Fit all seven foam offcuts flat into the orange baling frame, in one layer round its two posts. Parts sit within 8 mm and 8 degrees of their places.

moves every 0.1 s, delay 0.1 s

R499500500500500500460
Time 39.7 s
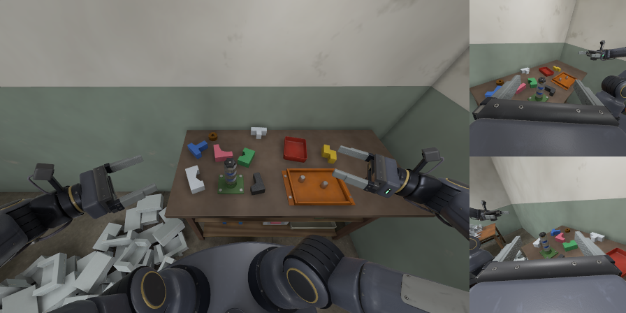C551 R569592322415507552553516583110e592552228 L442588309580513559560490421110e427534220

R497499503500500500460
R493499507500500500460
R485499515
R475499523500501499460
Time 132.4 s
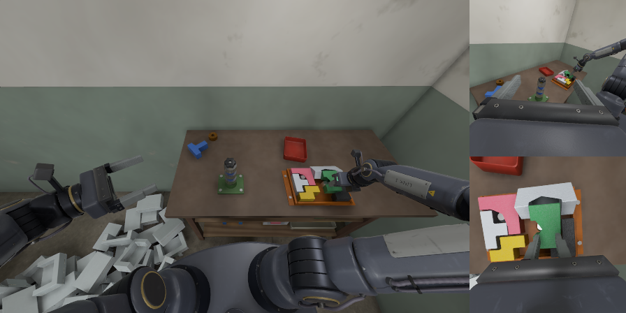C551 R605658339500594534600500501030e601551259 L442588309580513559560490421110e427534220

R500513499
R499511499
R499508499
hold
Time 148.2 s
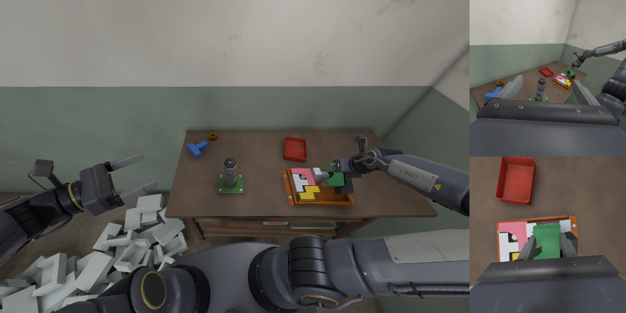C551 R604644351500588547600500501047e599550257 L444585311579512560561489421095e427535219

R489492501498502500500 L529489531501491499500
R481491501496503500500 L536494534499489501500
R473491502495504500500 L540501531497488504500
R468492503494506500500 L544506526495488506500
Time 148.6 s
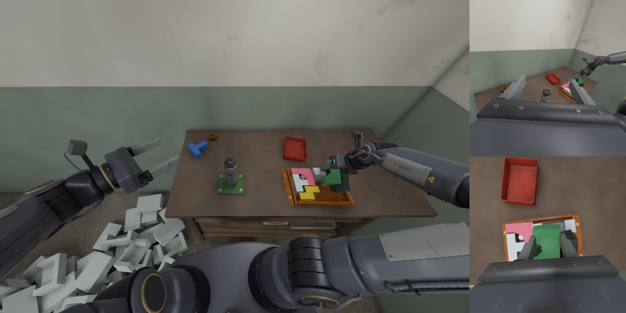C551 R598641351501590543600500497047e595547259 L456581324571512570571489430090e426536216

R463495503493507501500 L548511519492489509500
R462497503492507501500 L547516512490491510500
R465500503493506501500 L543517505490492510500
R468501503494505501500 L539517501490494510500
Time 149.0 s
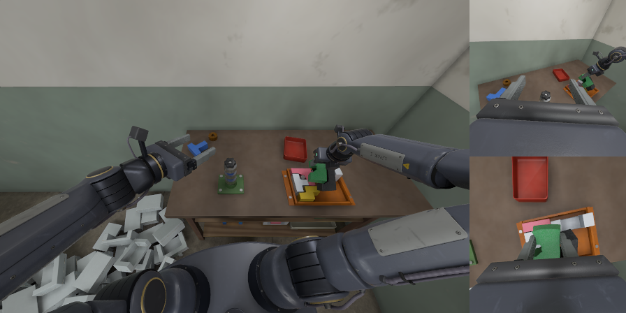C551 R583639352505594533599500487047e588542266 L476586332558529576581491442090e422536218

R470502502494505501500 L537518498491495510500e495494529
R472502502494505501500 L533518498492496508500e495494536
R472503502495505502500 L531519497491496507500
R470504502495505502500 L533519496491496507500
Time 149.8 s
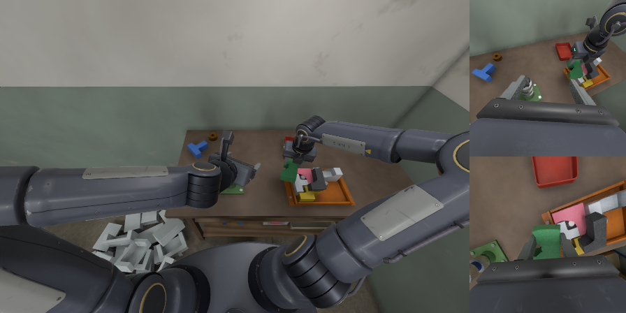C551 R557643355505599515596500471047e593550286 L507605329537561570589498455090e415537263

R461512501493507503500e497520538 L536540496494498505500
R464515502494506503500e494520536 L533542498495498504500
R467516502495506503500e492519533 L528544499496499502500
R473517502496505502500 L524546500498499501500
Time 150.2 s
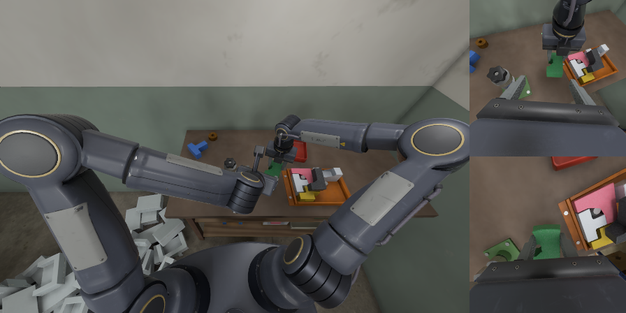C551 R541649356502600505593500462047e591558301 L522622329531569565591500458090e432544289

R480518501497503501500 L519549501499500501500
R488517500498502501500 L515548501
R494512499 L508543500
R497508499 L504536499
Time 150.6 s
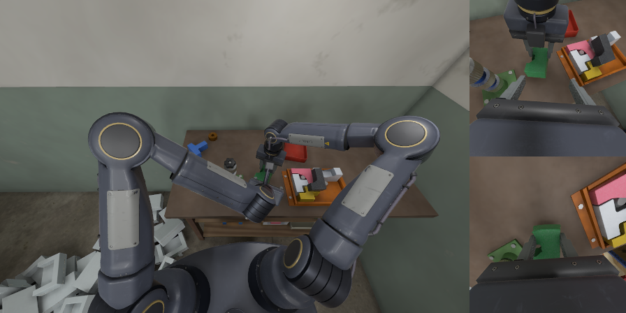C551 R534657357501600500591500458047e588564311 L530642329530571564591500458090e448554302

R499505499 L501523499
R500504499 L500513498
L500504498
hold
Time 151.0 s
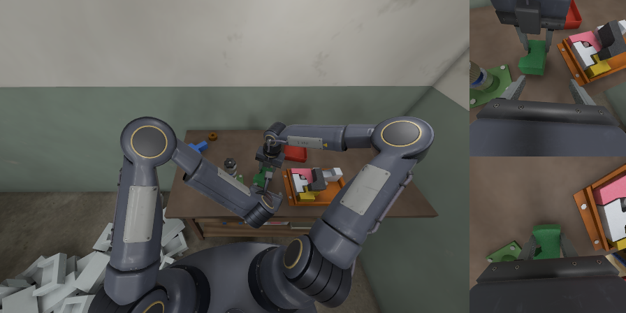C551 R534659357500600500591500458047e588566313 L531651329530570564591500458090e455560307

R499499499 L499499499
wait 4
L498499498
hold
L499499499
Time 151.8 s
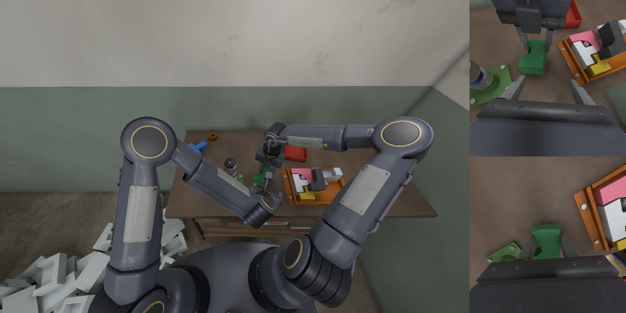C551 R534660357500600500591500458047e588566313 L530651329530570564591500458090e455560307

hold
hold
R499503499
R499508499
R499512499
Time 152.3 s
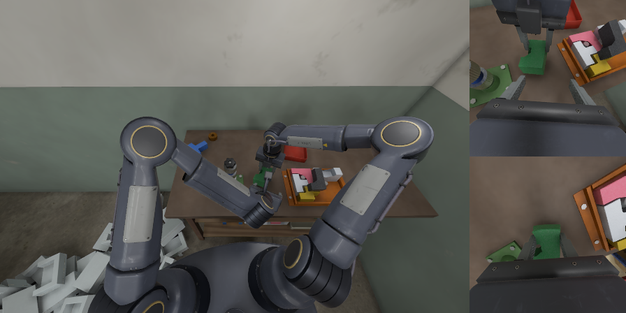C551 R534660357500600500591500458047e588566313 L530651329530570564591500458090e455560307

R499513499
R500512498
R499511498
R499508499
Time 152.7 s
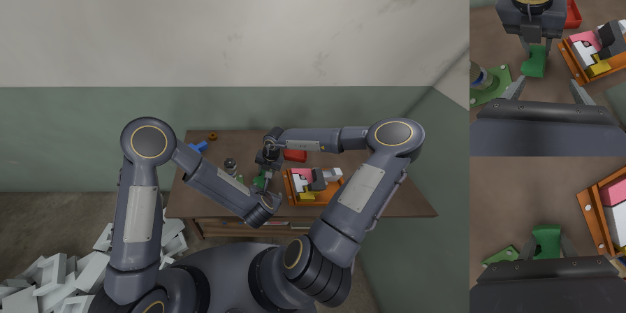C551 R534665357500600500591500458047e588569315 L530651329530570564591500458090e455560307

R499505499500500500527
hold
hold
hold
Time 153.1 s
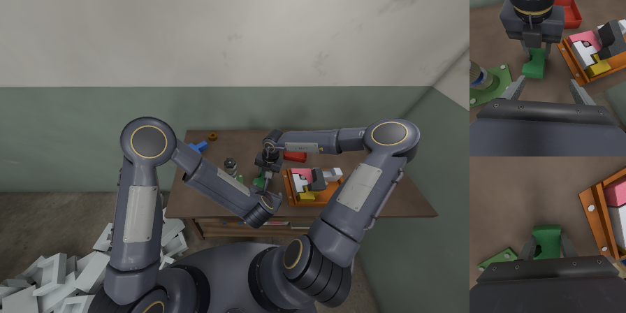C551 R534668357500600500591500458047e588570316 L530651329530570564591500458090e455560307

hold
hold
hold
R499496499
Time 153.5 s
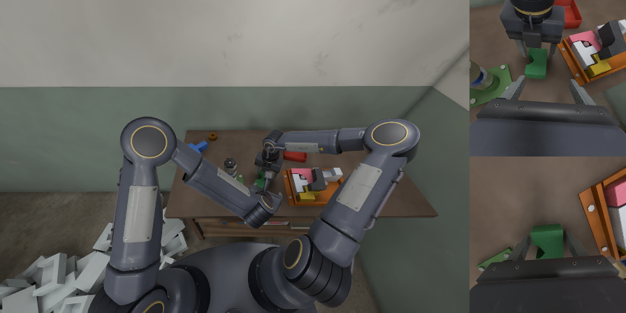C551 R534668357500600500591500458074e588570316 L530651329530570564591500458090e455560307

R500491499
R502482503501499499500
R506475508503498499500e503491490
R504480507e509503494
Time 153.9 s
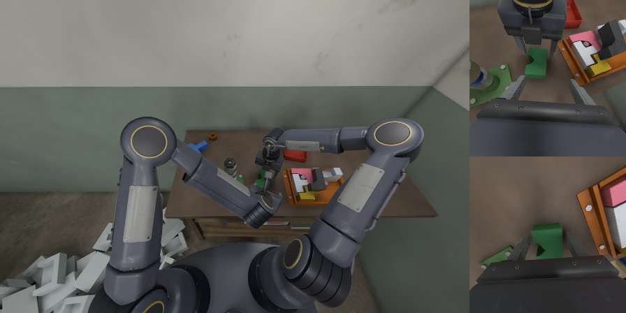C551 R534664357501600501591500458074e588568315 L530651329530570564591500458090e455560307

Re516519501
R500499499500500499500e519531507
Re519535508
Re518538508
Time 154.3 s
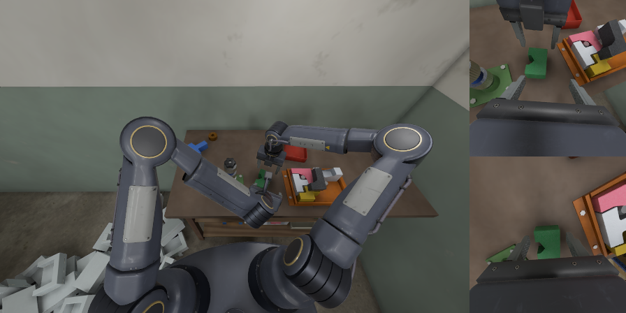C551 R536659359501600503591500460074e594573314 L530651329530570564591500458090e454560307

Re516540507 Le498503502
Re513542507
Re511544507 L499499499
Re508545507
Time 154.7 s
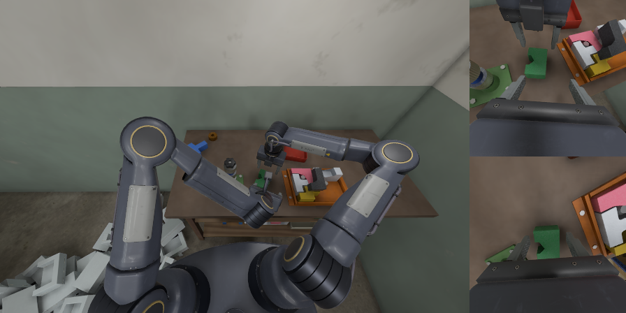C551 R536659359501600503591500460074e600589317 L530651329530571564591500458090e454561308

Re504546507
Re500547507
R504495503502499499479e500531503
R517486513508495497500e506497493
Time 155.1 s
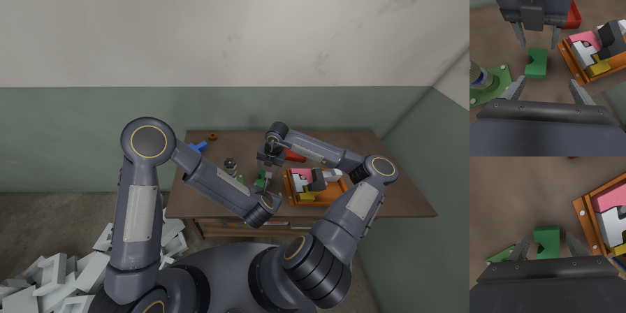C551 R536659359501600503591500460074e602608319 L530651329530570564591500458090e454561308

R529479518513492495500
R535479513515491494500
R537481503515490495500
R536483492515490495500e529494458
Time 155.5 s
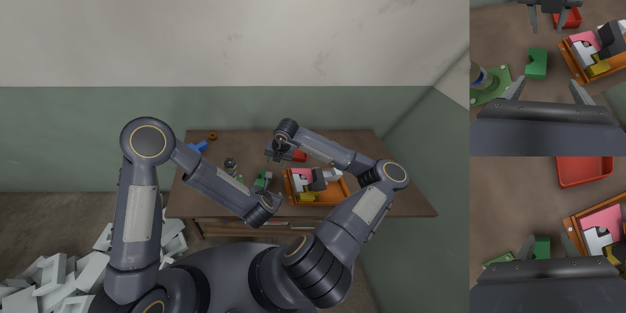C551 R546653365506598519595500468053e608605313 L530651329530570564591500458090e454561308

R537484484516491496500
R537485479516491497500
R537487475516491497500
R537488471516491497500e523516422
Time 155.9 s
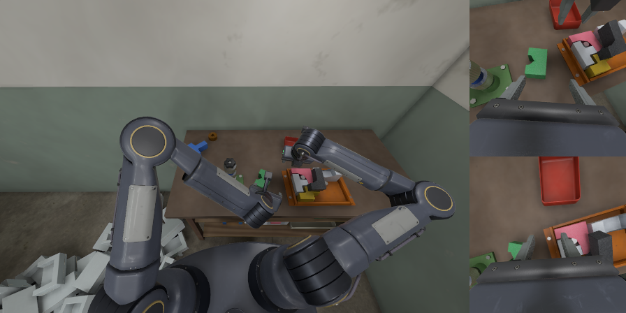C551 R562646360507591541598500482053e621603291 L530651329530570564591500458090e454561308

R538488470516491498500e517527414
R537489472515491499500e507537413
R535492475515491499500e496548420
R530495480513493500500e489548433
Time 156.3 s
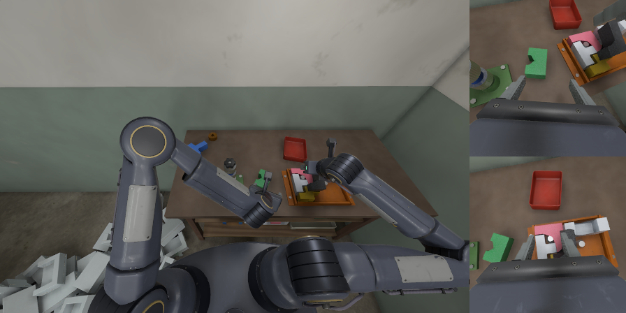C551 R577642349502579561600500495053e627613258 L530651329530570564591500458090e454561308

R524498486511494500500
R515501492507496500500
R508503496504498500500
R502502498
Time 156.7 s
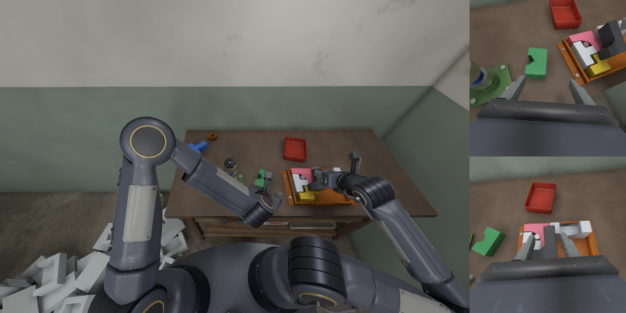C551 R588641343497568573600500504053e622629236 L530651330530570564591500458090e454561308

hold
R499499499
hold
R499500500 L497499498500499500500
R499504502 L492498496
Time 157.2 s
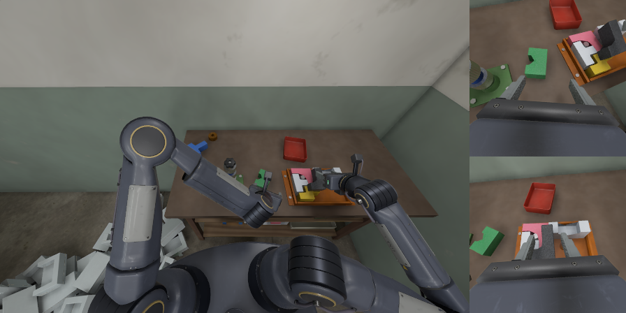C551 R588641343496568574600500505053e622630234 L530651330530570564591500458090e454561308

R498508504 L483497494499498500500
R497512507 L471495491499496500500
R497516507 L459493488499494500500
R499518503e496517500 L450491487499492501500
